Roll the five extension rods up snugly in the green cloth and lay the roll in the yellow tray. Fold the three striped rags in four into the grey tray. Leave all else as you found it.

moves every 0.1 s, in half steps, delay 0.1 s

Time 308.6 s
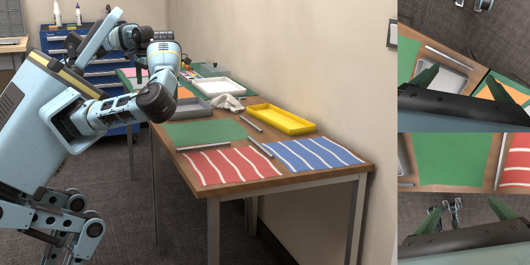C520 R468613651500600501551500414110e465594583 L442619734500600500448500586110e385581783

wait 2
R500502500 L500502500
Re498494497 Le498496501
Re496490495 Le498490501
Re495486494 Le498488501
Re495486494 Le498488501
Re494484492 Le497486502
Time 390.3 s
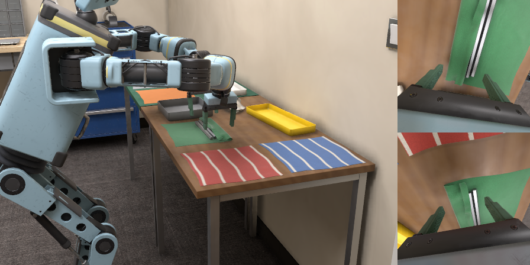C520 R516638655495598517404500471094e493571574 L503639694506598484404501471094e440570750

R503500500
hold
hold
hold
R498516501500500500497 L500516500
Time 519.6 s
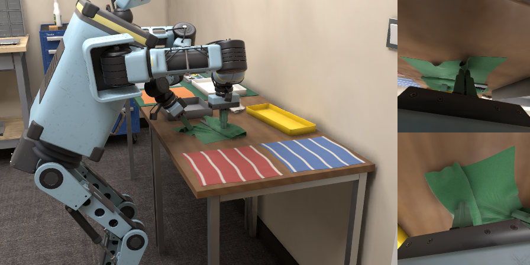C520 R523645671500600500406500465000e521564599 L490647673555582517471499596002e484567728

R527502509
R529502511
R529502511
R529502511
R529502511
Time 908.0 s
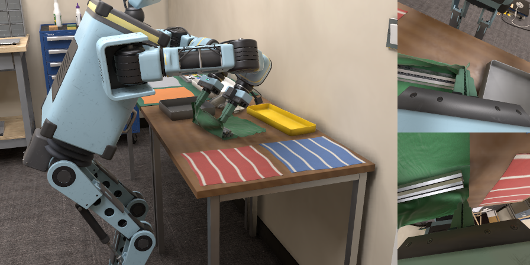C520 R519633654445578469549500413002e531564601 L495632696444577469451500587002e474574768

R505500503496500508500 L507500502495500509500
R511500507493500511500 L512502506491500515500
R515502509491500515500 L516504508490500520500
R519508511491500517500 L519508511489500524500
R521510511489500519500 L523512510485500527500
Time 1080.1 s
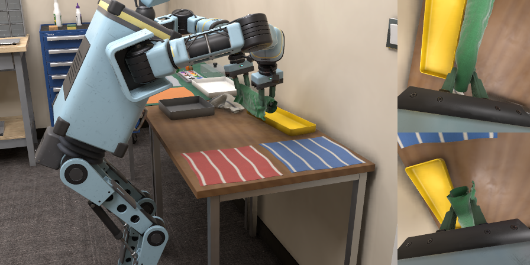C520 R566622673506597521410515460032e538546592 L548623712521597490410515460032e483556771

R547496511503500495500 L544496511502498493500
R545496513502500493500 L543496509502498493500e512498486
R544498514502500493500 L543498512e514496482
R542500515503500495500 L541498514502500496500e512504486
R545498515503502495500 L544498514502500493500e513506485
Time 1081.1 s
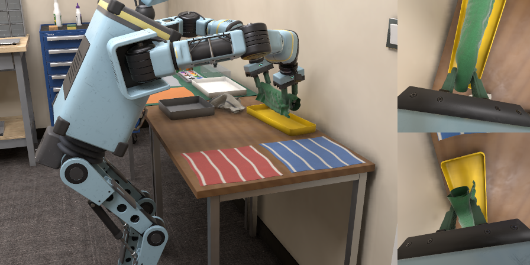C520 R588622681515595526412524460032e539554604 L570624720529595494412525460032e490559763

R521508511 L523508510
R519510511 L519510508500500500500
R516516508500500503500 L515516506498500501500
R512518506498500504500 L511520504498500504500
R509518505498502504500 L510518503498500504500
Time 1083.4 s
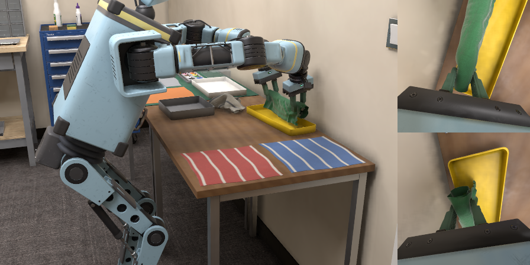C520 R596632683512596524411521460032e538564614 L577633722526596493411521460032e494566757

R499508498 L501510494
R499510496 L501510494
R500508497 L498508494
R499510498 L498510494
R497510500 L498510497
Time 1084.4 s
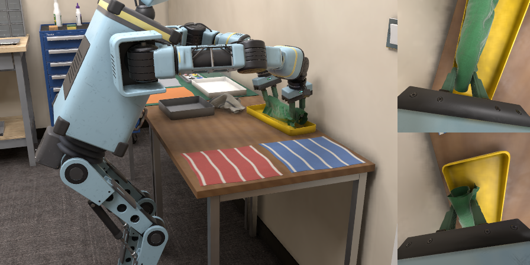C520 R595638682512596524411521460032e539567612 L576639721526596492411521460032e494569757

R492508499 L492508496
R492508499 L492508496
R493506498 L492506496
R490506497500502503500 L491506495498500501500
R490506497499502506500 L491506495498500504500
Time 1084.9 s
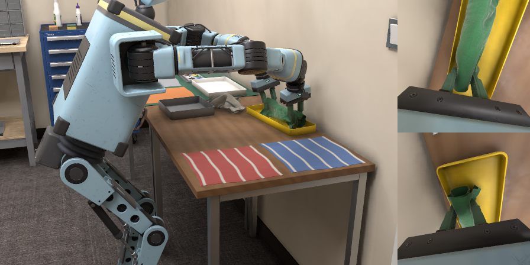C520 R593640681512596524411521460032e539567610 L575641720526596492411521460032e493570758

R489506496499500506500 L491506495497500505500
R489504496499500506500 L489506493497500505500
R488504497498500507500 L488506494498500507500
R488504497498502507500 L488504494496500508500
R490504497498502507500 L491504495495500507500
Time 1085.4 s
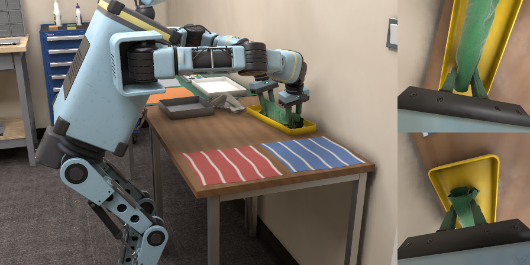C520 R590642680506597522410515460032e539568610 L572643719521597490410515459032e493571757

R490502497498500507500 L491502495497502505500
R490502497498500507500 L491502495498502507500
R490502497498500507500 L491502495496500508500
R490502497496502508500 L491502495496500508500
R492502499498502507500 L492500496498500507500
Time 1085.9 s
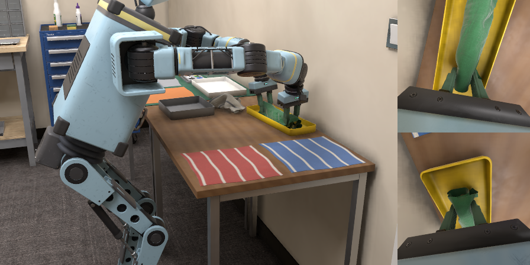C520 R588643679501598519409509459032e539569612 L569644718514598487409508459032e494572757

R493502498498500507500 L493500495497500505500
R496502498 L493500495497500505500
R497502500498500504500
R497500500500502503500 L499500498
hold
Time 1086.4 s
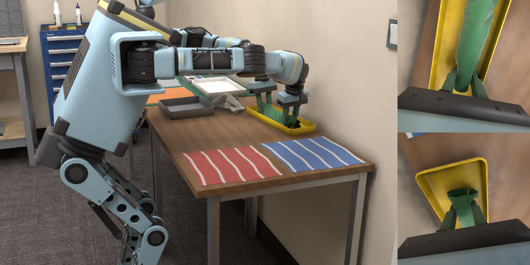C520 R587643678496598517409503459032e538570613 L568645717510598485409503459032e494573756

hold
hold
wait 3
R498502501 L502500499500502500500
R498504501
R498504501498500501500 L499500498
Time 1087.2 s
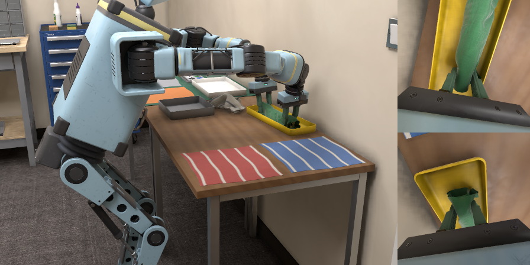C520 R587643678496598518409504460032e538570613 L568645717510598486409503459032e494573756

R498506501 L499502498498502501500
L499504498
R498508501500502503500 L500504497498500501500
R500498500500502500500 L500496500500500500500
R500498500500500500500 L500496500
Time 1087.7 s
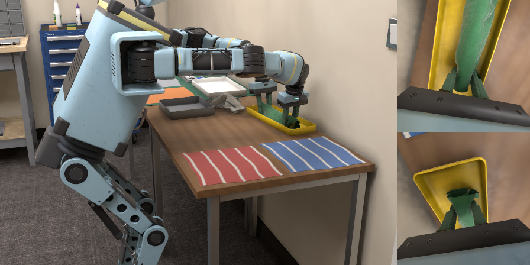C520 R586643678495599517409503460032e538570614 L568645717509598485409502459032e494573756

hold
R500500500
hold
hold
R498502501 L499500498
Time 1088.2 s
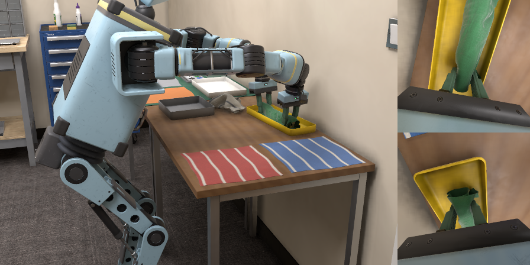C520 R586643678495599517409502459032e538570614 L568645717509598485409502460032e494573756

hold
R499504498500500503503 L500500497498500501503
L500500497
R500504500 L500502500500500503500
hold
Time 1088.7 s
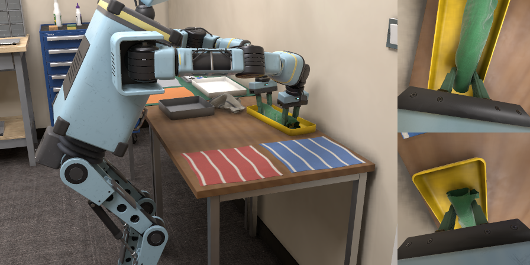C520 R586644678494598516409501459035e538571615 L568645717508598484409501459035e495573755

R500502500500500503503 L500502500500500503503
R500502500
R500502500498500501500 L500502500498500501500
R500502500498500501500 L500502500
R500502500498500501503 L501502502500500500503
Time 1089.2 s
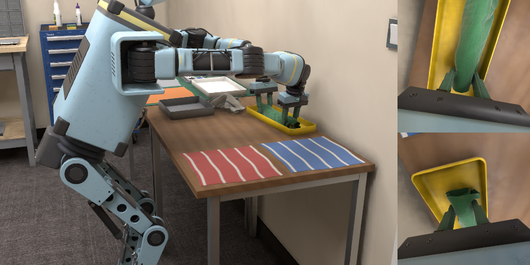C520 R586644678492598516409499459038e538572616 L568646717507598484409500459038e495574755

R501502502500500500500 L501502502
R503502500 L500502500
L500504500
R500502500500500500503 L500504500500500500503
R500504500
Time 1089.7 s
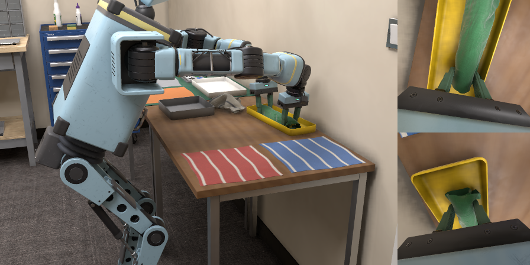C520 R586645678492598516409499459045e537572617 L568646717507598484409500459045e495574754

L500502500
R500502500
R500502500500500500503 L500504500500500500504
R501504502
L501502502500500500497
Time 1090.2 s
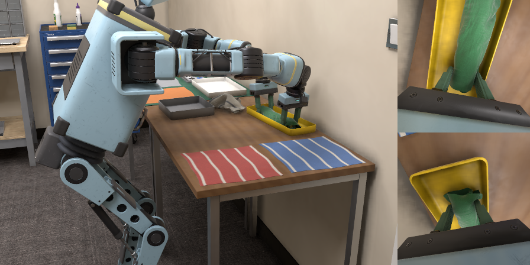C520 R587646678492598516409499459048e537573617 L568647717507598484409500460049e495575754

R500502500 L501502502500500500490
hold
L499502498500500500503
hold
hold
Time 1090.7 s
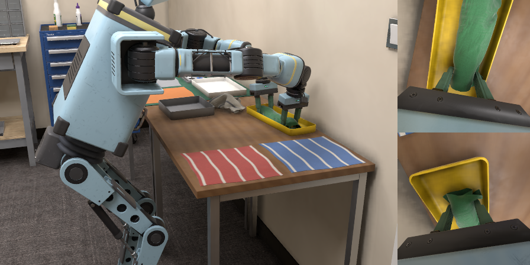C520 R587646678492598516409499459048e537573617 L568647717507598484409500459048e495575754

hold
hold
R503500500500500500509 L504498502500500500509
R504498502502500499500 L508496504
R502496503
L501496502
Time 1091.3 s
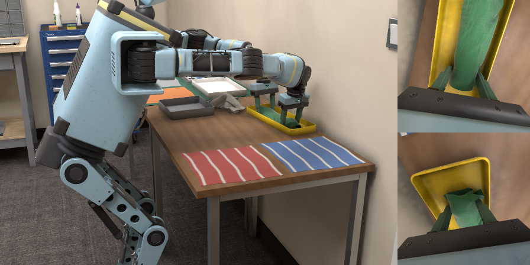C520 R587646678493598516409500459057e537573617 L569647717507598484409500460057e495575753

hold
hold
hold
R502488499 L500490500
R503476498 L498478501
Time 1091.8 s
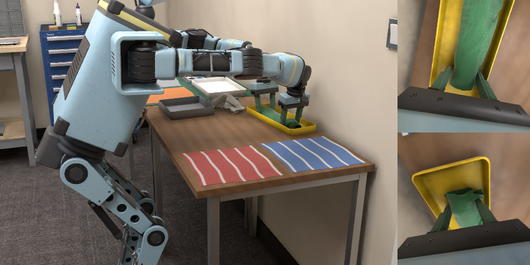C520 R587645678493598516409500459057e537573617 L569646717507598484409500459057e495574754

R505464496499502498500 L498464504
R504458492499502498497 L496456508500500500497
R503452485501500502500 L491452512497500500500
R501452476507500505500 L486452518493500498500
R501454466509500505500 L479454524490500497500
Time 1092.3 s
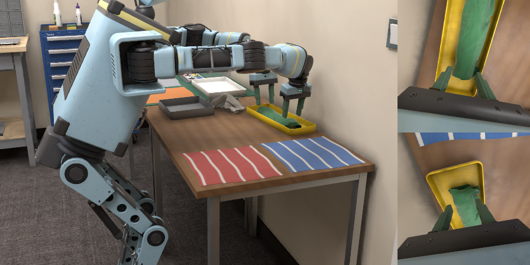C520 R588633675492598518408500460054e539566612 L567634720508598482409500459054e492568759

R501456456509500505496 L471456531490500497495
R500464452508500504500 L466464534490500497500
R502470450511500504497 L466470537489500496497
R502476450511500504500 L466476537489500496500
R500478449509500505497 L466480537491500495497
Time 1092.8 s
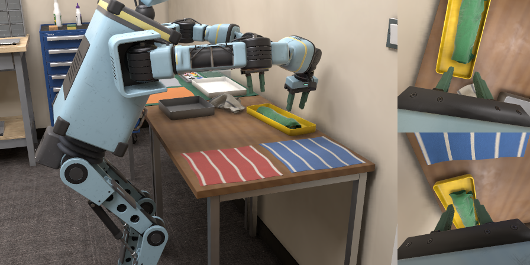C520 R589624663489596527408501460047e540561594 L559625729512595473409500459046e481565774

R501482446509500505500 L463482537491500495500
R502486448511500504500 L463484537490500497500
R500490449509500505500 L463490537490500497500
R502494450508500504496e492498458 L466494534490500497497e454498536
R500496462507500502500 L473496527493500498500
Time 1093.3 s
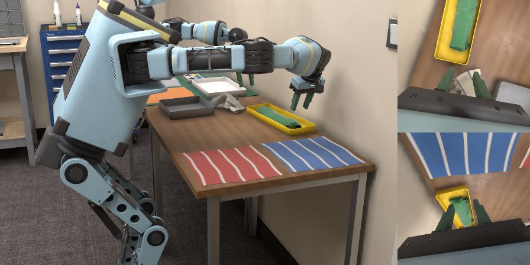C520 R589620649485593535408500460040e539561580 L549622739516592465409500459040e468566785

R502496473504500502500 L481496518
R500500484 L490500510
R501500494501500502500
L500500500
hold
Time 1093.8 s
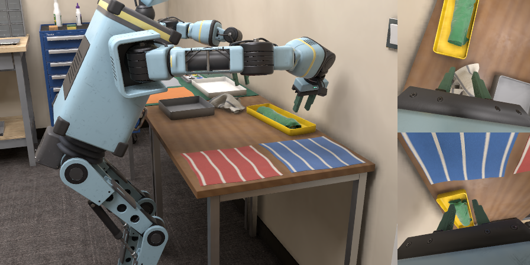C520 R589620645484591537408500460040e538561576 L546621741516592463409500459040e465566787

hold
L500500500 B499498500
B498495500
L500500500499500498500 B496491500
B494487500
B492483500
